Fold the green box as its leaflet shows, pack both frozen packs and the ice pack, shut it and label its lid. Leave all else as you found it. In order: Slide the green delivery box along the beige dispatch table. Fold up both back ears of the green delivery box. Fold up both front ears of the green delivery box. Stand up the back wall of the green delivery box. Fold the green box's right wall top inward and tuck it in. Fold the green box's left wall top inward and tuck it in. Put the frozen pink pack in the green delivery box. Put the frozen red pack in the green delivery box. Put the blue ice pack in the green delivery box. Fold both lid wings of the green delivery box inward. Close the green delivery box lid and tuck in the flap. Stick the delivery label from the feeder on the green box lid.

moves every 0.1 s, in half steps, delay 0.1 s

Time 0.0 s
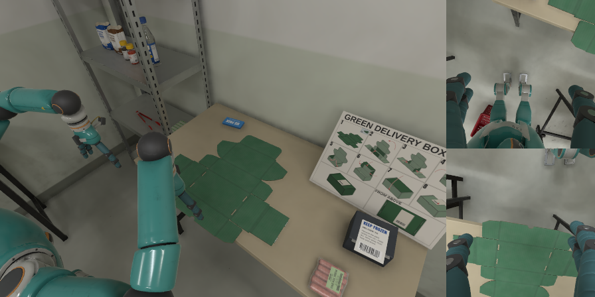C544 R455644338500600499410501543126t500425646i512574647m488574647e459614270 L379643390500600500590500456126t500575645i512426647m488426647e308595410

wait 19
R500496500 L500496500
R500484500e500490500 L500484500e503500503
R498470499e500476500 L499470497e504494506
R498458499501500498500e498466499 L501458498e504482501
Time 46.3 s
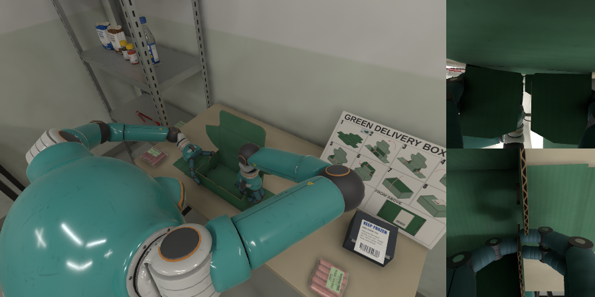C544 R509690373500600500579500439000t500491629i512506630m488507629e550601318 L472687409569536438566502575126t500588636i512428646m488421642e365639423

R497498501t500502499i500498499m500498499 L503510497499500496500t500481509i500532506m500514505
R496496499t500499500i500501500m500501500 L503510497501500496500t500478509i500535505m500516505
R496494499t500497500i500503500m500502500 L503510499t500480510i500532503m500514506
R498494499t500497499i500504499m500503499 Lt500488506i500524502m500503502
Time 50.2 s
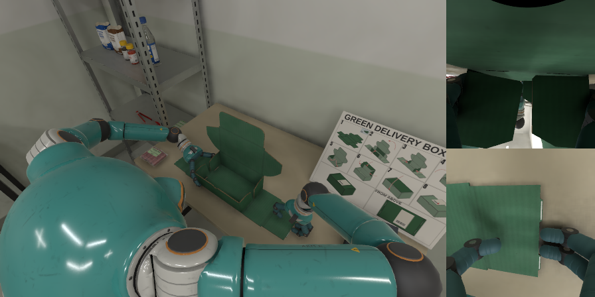C544 R540697351481597516574525438046t500468630i512531629m488530629e559601278 L472690408568543440566500575126t500591636i512429645m488417641e365638424

R476508515e500504519
R475506517m500498502
R475498517504498506500m500496502
R476488515506498506500i500493501m500494502 L503506497
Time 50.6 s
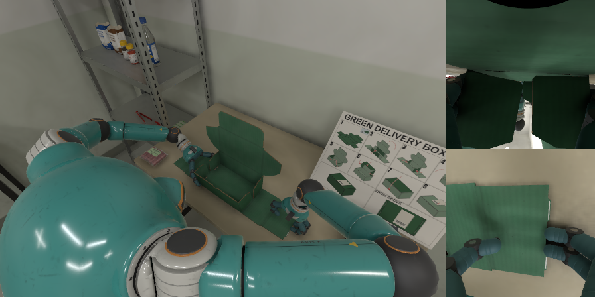C544 R538696352482597516574524437051t500468630i512536630m488536630e559600280 L472690409568543441566499575126t500591636i512429645m488416641e365637424

R473468516511500510500i500491500m500492501
R472448520515500511500i500488499m500489500
R466434526521498513500i500486497m500486498
R456432531528496518500i500484496m500485497
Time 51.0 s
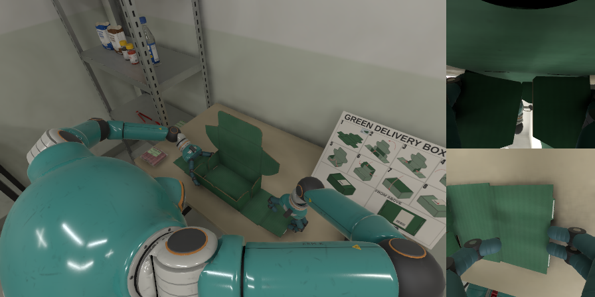C544 R535690354478595520573530438055t500468630i512540634m488540633e559598277 L471690410568544441566499575126t500592635i512429645m488415640e364637425

R448436535533496522500i500482495m500483496 Lm500501501
R444444536537494523500t500499501i500482496m500483497
R445454532535494522500m500490500
R451452532533496520500i500500501m500497501
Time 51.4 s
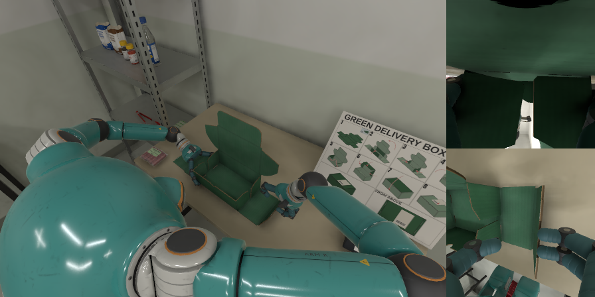C544 R526676360466586539570550449040t500468630i512525629m488525628e558594270 L471690410568543441566499575126t500592635i512429645m488414640e364637424

R448454535528496518500t500501500i500507502m500505502
R445462538523496514500t500501499i500509502m500508502e501508511
R442472540521496513500m500508501e503510522
R443480544517496512500
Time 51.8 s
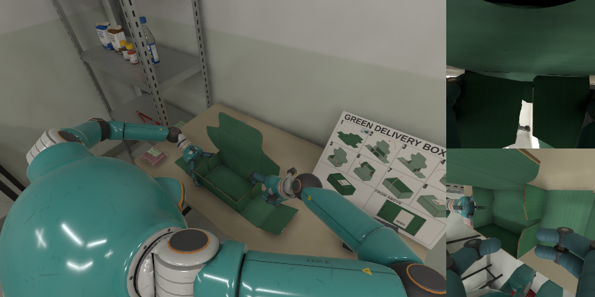C544 R515666368455572554563568463042t500468630i512528630m488526630e558596269 L472690409568544441566499575126t500591636i512429645m488414640e365637424

R438492546510498508500
R436496552507498504500m500501500
R441512550
R450528542
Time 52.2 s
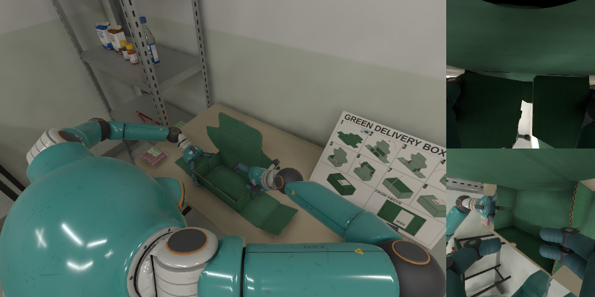C544 R501663378450563559560575471046t500468629i512531631m488531630e559599279 L472690409568544441566499575126t500591636i512429645m488414640e365637425

R461532533
R479528518
R520510484503500503500
R562492449505500504500e504502413
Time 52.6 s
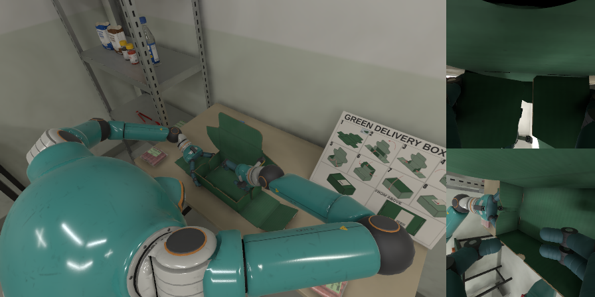C544 R493668385449563559560575471046t500468629i512531631m488531630e558604291 L472690409568544441566499575126t500591636i512429645m488414640e365637425

R586480428507500504500e498510377
R592480421506498506500e488510373
R597486421504496506500e481500388
R597496419503496505500
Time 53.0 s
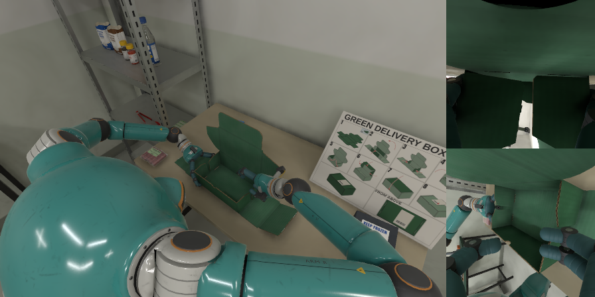C544 R509665371447559561557578474046t500468629i512531631m488531630e557604268 L472690409568544441566499575126t500591636i512429645m488414640e365637425

R592514421503498503500
R583534431
R553554455
R523570482
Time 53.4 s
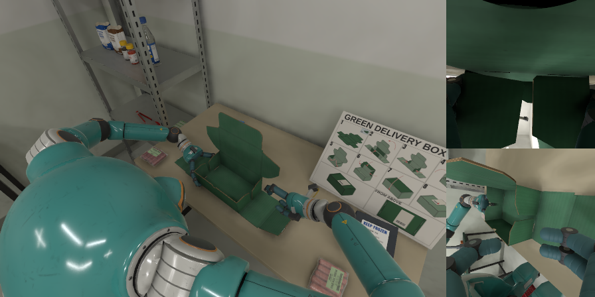C544 R529668355445556562555580476046t500468629i512531631m488531630e553604251 L472690409568544441566499575126t500591636i512429645m488414640e365637424

R485568514
R456556538
R438534553
R435512556e512514551
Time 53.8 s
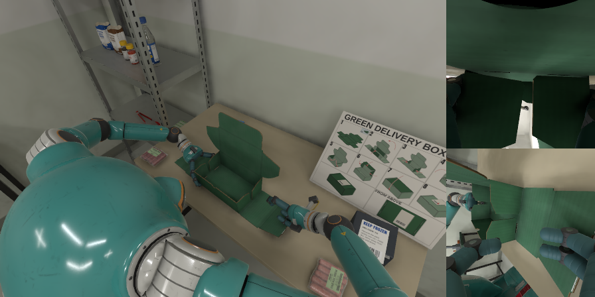C544 R527681356444556562555580477046t500468629i512531631m488531630e553613254 L472690409568544441566499575126t500591636i512429645m488414640e365637424

R440490552
R449478544
R456476538
R462480531
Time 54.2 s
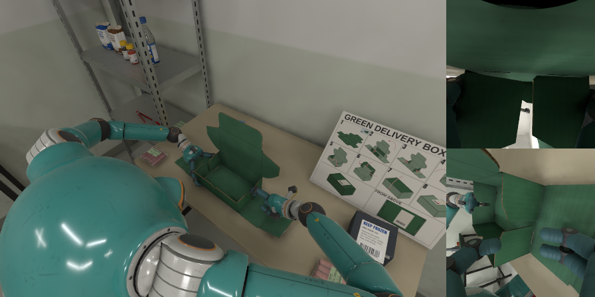C544 R514681367445556562555580477046t500468629i512531631m488531630e555615264 L472690409568544441566499575126t500591636i512429645m488414640e365637425

R471488524
R480494516
R489498509
hold
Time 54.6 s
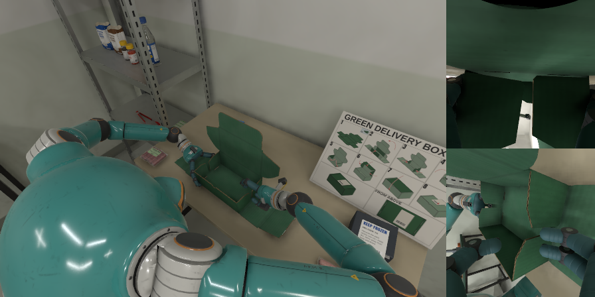C544 R507678372445556562555580476046t500468629i512531631m488531630e557613271 L472690409568544441566499575126t500591636i512429645m488414640e365637425

hold
R535498472491502490500
R569494445481506481500
R584494438472508476500
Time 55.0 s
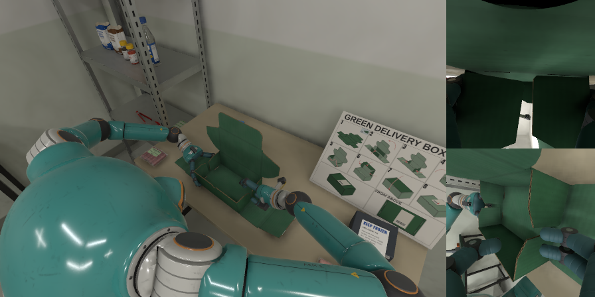C544 R510678371447559560557578474046t500468629i512531631m488531630e557610270 L472690409568544441566499575126t500591636i512429645m488414640e365637425

R579502440467506474500
R574508449462504474500
R570512456457504477500
R567516459455506476500e504472527
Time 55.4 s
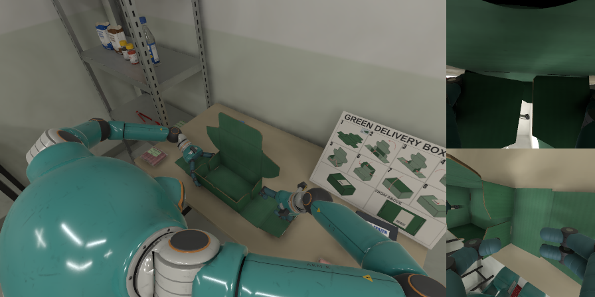C544 R527678357462580546569558455046t500468629i512531631m488531630e557596265 L472690409568544441566499575126t500591636i512429645m488414640e365637424

R563520464457506477500e504480531
R548534472468504483500e504500531
R531548483479502488500e505514529
R514558490489500494500
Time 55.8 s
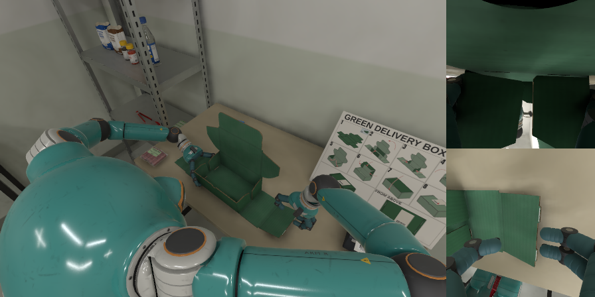C544 R541683349478595521573531440046t500468629i512531631m488531630e558592270 L472690409568544441566499575126t500591636i512429645m488414640e365637424

R505552497
R500530500
R499510502
hold
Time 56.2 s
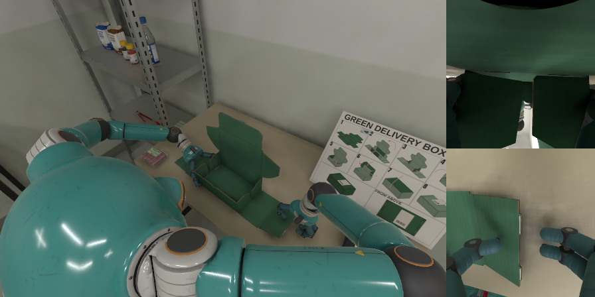C544 R543694348480597517574526438046t500468629i512531631m488531630e558597274 L472690409568544441566499575126t500591636i512429645m488414640e365637425

hold
R477500499500506500500
R459502497500510500500
R468514502
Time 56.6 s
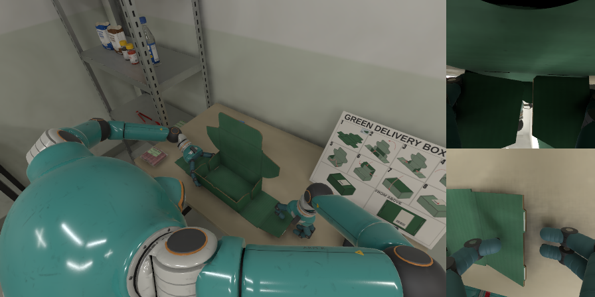C544 R539694347481597517572526436046t500468629i512531631m488531630e558597274 L472690409568544441566499575126t500591636i512429645m488414640e365637425

R483524507
R490522509
R490512511
R485510514
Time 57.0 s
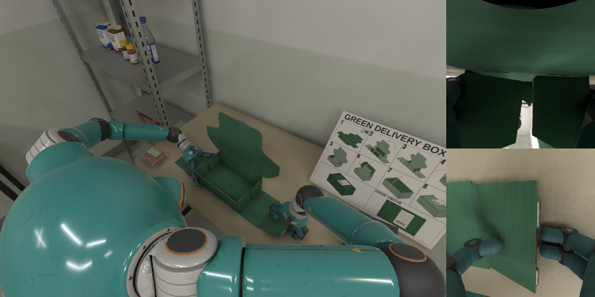C544 R536697349482597518572525435045t500468629i512530630m488530629e558599276 L472690409568544441566499575126t500591636i512429645m488414640e365637424

R480510516499500502500m500501502
R480510516i500501502
R480508516
R480508514m500502503
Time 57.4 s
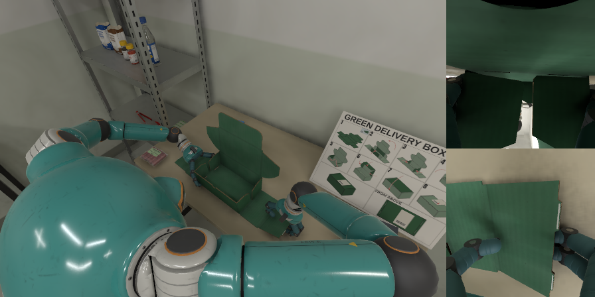C544 R533697352482597517571524434046t500468629i512530630m488530629e559600280 L472690408568544441566499575126t500591636i512429645m488414640e365637425

R483506513
R486496510503500503500i500501502
R487486508507500504500i500501502m500501503
R488466511511500506500
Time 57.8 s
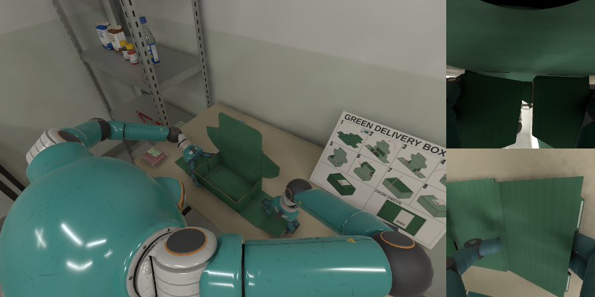C544 R530696354481597517571525435047t500468629i512532631m488532631e559601282 L472690408568544441566499575126t500591636i512429645m488414640e365637425

R485446512514500509500i500499500m500499500e500470477
R478436516520498511500i500499499m500499498
R470436519523498512500
R465438522528498516500
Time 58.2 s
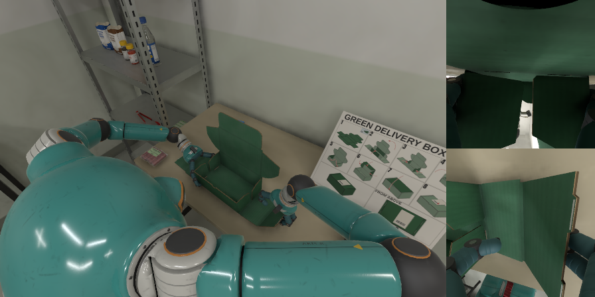C544 R526684357475592529570538439047t500468630i512532631m488531631e559596277 L472690409568544441566499575126t500591636i512429645m488414640e365637425

R462440525532496519500i500498499
R459444528532496519500m500499500
R456450531530496517500i500498499
R450458536526496515500i500498499
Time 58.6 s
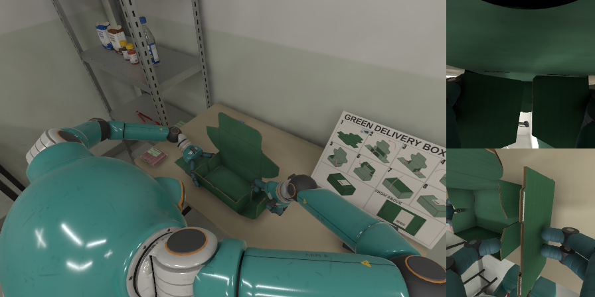C544 R517671363463580548564559451047t500468629i512532631m488531631e558594270 L472690408567544441566499575126t500591636i512429645m488414640e365637425

R446464541523496512500
R445474545521496512500i500500501e505512529
R444482546518496510500i500501501
R441490550512498508500
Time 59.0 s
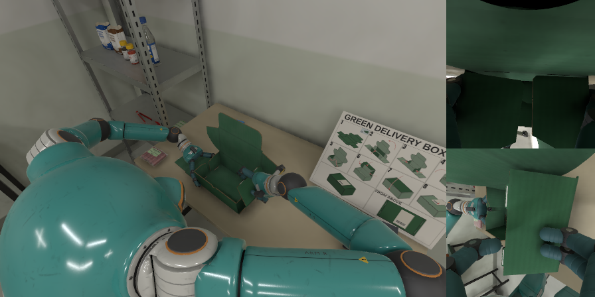C544 R505664372455567559560572464046t500468629i512531631m488531631e558596272 L472690408567544441566499575126t500591636i512429645m488414640e365637425

R439498555507498504500 L500504500496500499500
R442514552m500499500
R450526547
R463534534
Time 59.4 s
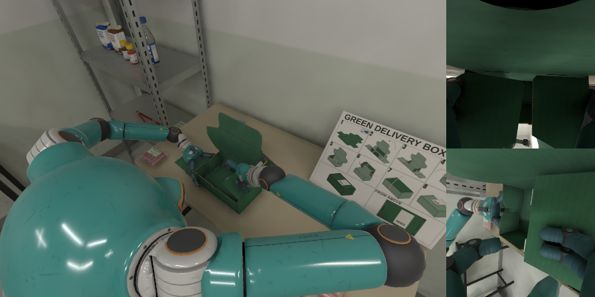C544 R493664383452563561558575469046t500468629i512531631m488531630e559602286 L472690408567544441566499575126t500591636i512429645m488414640e365637425

R480532521
R517512487503500503500e502492482
R552494452504500506500m500501500
R569484439505500504500m500502500e507450416
